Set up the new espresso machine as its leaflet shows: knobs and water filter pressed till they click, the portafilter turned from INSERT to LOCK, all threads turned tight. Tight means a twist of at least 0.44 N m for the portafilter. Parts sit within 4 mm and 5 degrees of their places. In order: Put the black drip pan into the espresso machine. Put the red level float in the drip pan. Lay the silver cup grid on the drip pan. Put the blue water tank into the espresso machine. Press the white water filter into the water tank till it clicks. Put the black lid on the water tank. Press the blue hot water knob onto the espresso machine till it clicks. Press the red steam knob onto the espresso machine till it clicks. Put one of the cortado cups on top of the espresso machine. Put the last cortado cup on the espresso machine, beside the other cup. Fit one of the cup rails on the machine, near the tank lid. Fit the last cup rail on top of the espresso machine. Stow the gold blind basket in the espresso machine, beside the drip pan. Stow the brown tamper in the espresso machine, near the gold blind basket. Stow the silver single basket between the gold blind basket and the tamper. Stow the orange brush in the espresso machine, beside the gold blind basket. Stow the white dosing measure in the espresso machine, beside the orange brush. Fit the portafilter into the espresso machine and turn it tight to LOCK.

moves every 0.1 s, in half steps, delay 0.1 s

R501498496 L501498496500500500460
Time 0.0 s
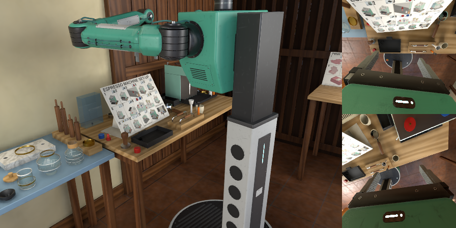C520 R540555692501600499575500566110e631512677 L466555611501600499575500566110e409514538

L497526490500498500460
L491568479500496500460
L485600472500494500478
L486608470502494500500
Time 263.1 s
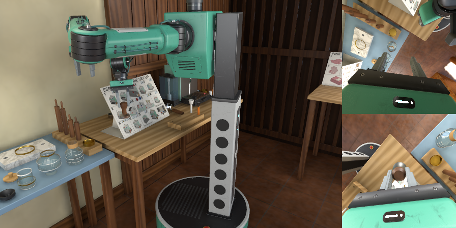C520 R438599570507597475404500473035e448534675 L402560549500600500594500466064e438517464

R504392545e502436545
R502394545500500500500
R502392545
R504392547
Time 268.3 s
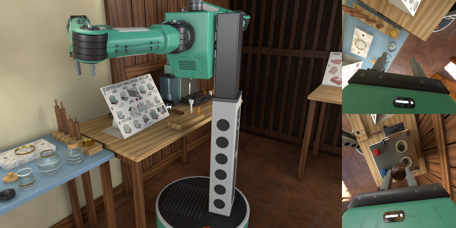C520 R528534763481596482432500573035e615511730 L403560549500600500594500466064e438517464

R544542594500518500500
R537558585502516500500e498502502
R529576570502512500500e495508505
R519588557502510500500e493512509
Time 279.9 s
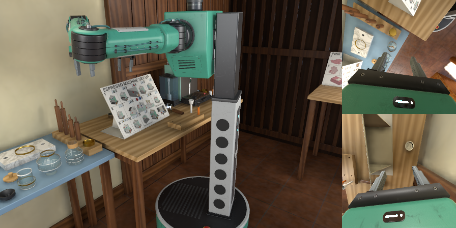C520 R421583673492598480408500538073e498530745 L402560549500600500594500466064e438517464

R447592473e449542459
R452600484500498502500e458544462
R455604492500498502500
R458604499
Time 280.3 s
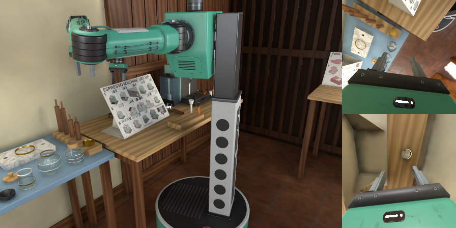C520 R410603667493598480407500536073e487539737 L402560549500600500594500466064e438517464

R462604499
R466604500
R470596498500498500500
R480576497
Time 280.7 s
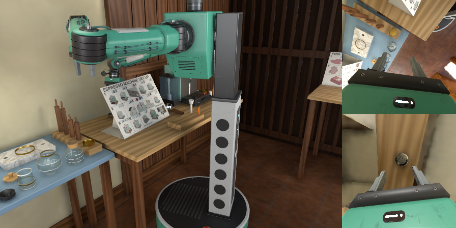C520 R401625666493598480407500536073e482550729 L402560549500600500594500466064e438517464

R490554499502500502500
R498530502
hold
R504500502
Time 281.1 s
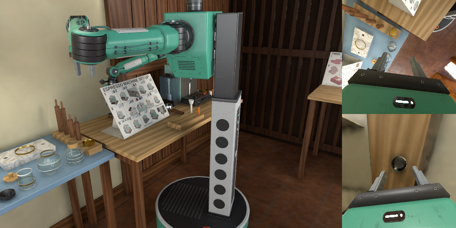C520 R399635665492598481406500535073e479556724 L402560549500600500594500466064e438517464

hold
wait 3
R501498504
hold
hold
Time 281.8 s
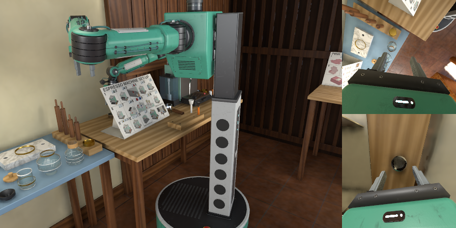C520 R399635665492598481406500535073e480556724 L402560549500600500594500466064e438517464

hold
R501518494
R500538488498500500500
R498548486
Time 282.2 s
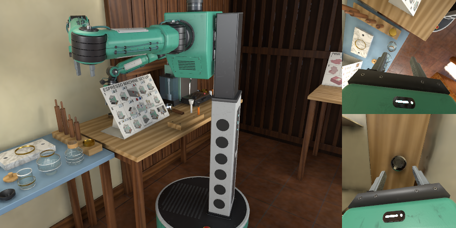C520 R399636665492598481406499535073e479557723 L402560549500600500594500466064e438517464

R497544490
R499540492500500500500
R501530496
R501524496
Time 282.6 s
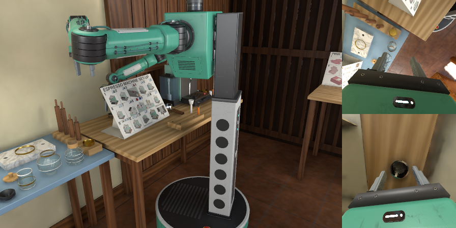C520 R398646662493598480406500535073e478562718 L402560549500600500594500466064e438517464

R501520496
R500510498
hold
hold
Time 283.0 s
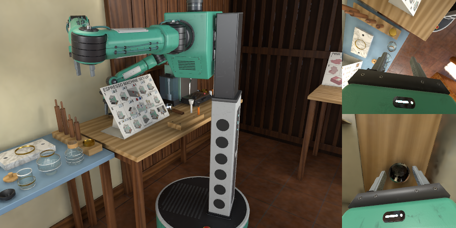C520 R397650662493598480406500535073e478564716 L402560549500600500594500466064e438517464

hold
R502498502500500500460
R502498502500500500460
R502498500500500500460
hold
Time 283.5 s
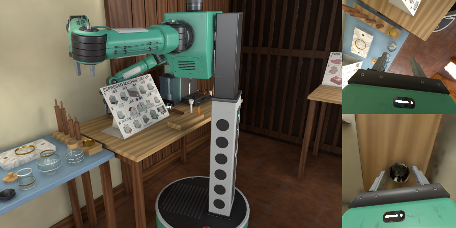C520 R397650662493598480406500535073e478564716 L402560549500600500594500466064e438517464

hold
R502498500500500500460
R502498500500500500490
R502498500500500500490
R502498500500500502490
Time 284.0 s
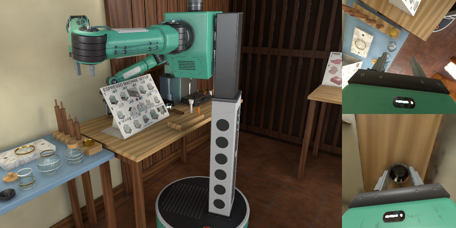C520 R397650661493598480406501535056e478564716 L402560549500600500594500466064e438517464

hold
R504498502
hold
hold
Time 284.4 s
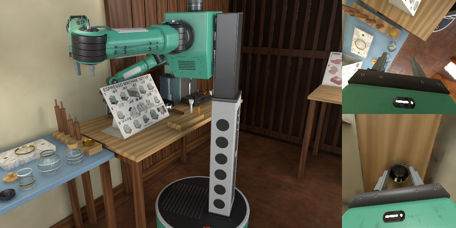C520 R397650662492598480406500535055e478564716 L402560549500600500594500466064e438517464

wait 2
R502476500e494484503 L502476500500474500500
R504450501 L502454500500448500500
R509424507 L504442501500436500500
R521414513 L504444501500436500500
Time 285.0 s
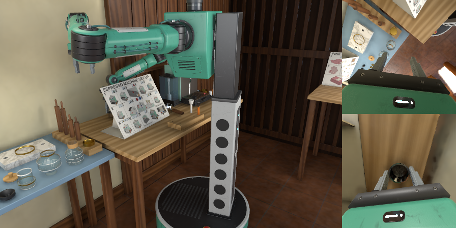C520 R397646662492598480406500535055e478561718 L402556549500600500599500483064e438516464

R529402524 L502444500500438500500e493478507
R539402529500502498500 L504450501500442500500e493480507
R546406534 L504466501500464500500
R550408537498504500500 L502486500500486500500
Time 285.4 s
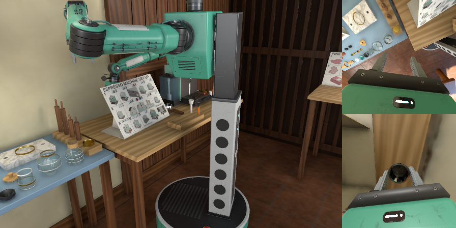C520 R403627666492598481407500536055e482552728 L402545549500600500596500528064e437512465

R553410541498506500500
R555414543500506498500
R556418548500506498500e554454547
R560420550500508500500e561454546
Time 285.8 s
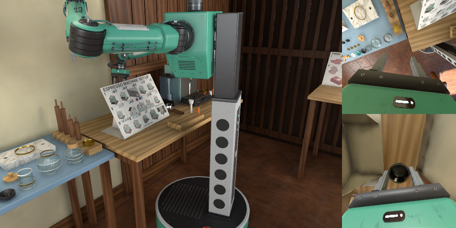C520 R414606675491598481408500540055e496540742 L402544549500600500594500534064e437512465

R564424553500508500500e567462543
R566426553500510498500e570464539
R566430555498510498500e572464535
R565432557498510498500
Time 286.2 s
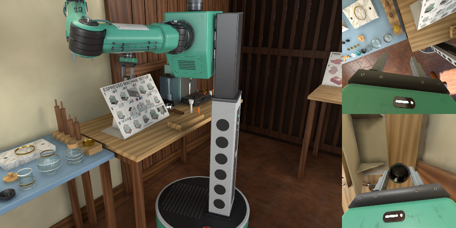C520 R425592685490598481411500545055e507534749 L402543549500600500594500533064e437512465

R567434557500510500500
R567432557500510500500
R567432557500510498500 L504498501
R568432555500510498500
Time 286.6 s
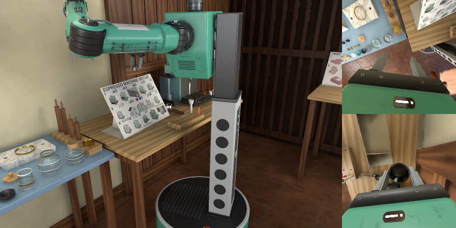C520 R440577698489598482415500552055e529526757 L402543549500600500594500533064e437512465

R568430555500512500500
R566428553500512500500
R566428551500510498500
R564430549500508498500
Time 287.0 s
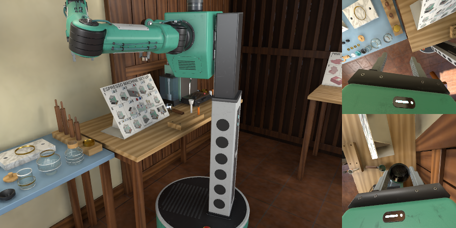C520 R454562709487598483419500559055e547521758 L402543549500600500594500533064e437512466

R555434539500506500500
R543442528500504500500
R525464513
hold
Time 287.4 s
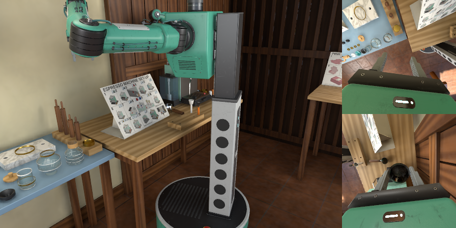C520 R464550716487598483422500562055e556518758 L402543549500600500594500533064e437512466

hold
hold
hold
R504498499
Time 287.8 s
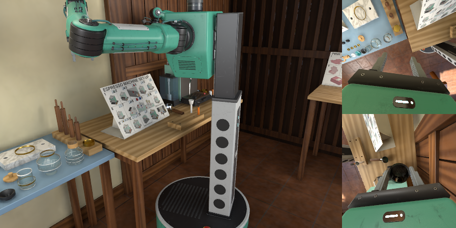C520 R464549717487598483422500562055e556518758 L402544549500600500594500533064e437512466

hold
R504498497 L504498501
hold
hold
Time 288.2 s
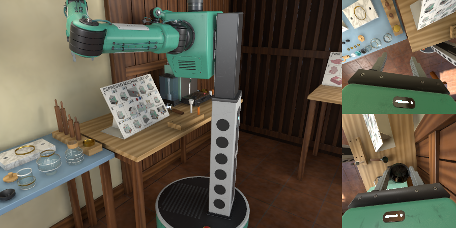C520 R465549717487598483422500562055e557518758 L402543549500600500594500533064e437512466

hold
B498499499
B493496497
B486491494
B478486490
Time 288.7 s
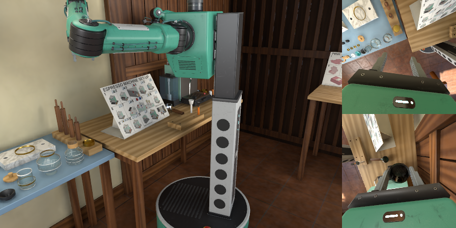C520 R466549717487598484422500562055e559518758 L403544550500600500594500533064e437512466

B471481486
B464477483
B458473481
B452470479
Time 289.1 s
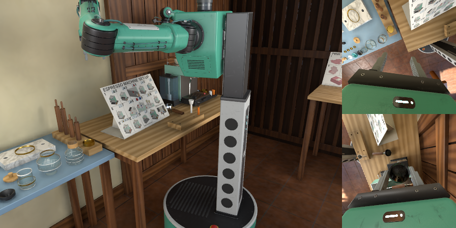C520 R485549722486598484424500565055e579518760 L415543558500600500596500529064e446512473

B447467476
B444465474
B440463473
B438462472
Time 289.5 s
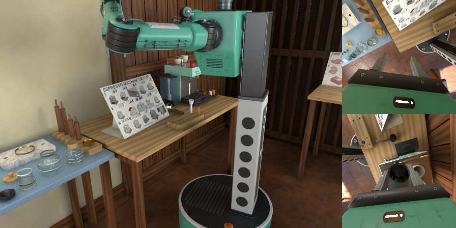C520 R518549731485598485429500570055e615518761 L438544571500600500597500523064e463512484

B438462472
B438462472
B440463473
B442464473
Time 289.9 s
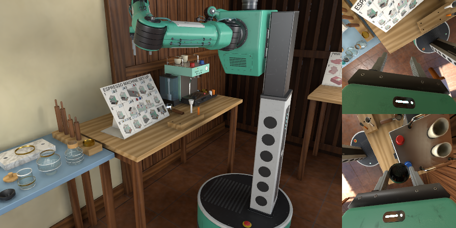C520 R560549737484598486435500576055e658518760 L467543585500600500599500515064e484512496

B446466475
B449469477
B455472480
B461475482
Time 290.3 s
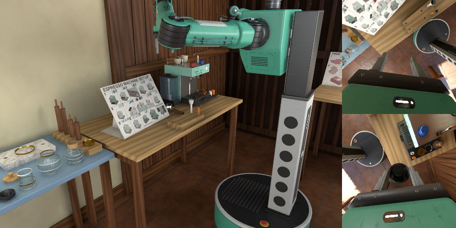C520 R597549741483598487441500580055e696518756 L493543595500600500600500508064e504512506

B468479485
B474484488
B482489492
B490494495
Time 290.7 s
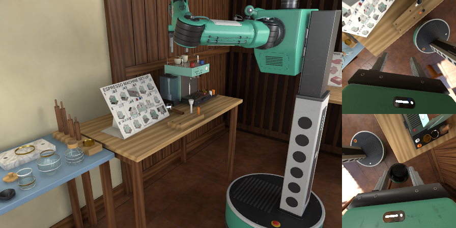C520 R620549741482598488444500583055e720518752 L510543601500600500600500503064e516512511

hold
hold
hold
hold
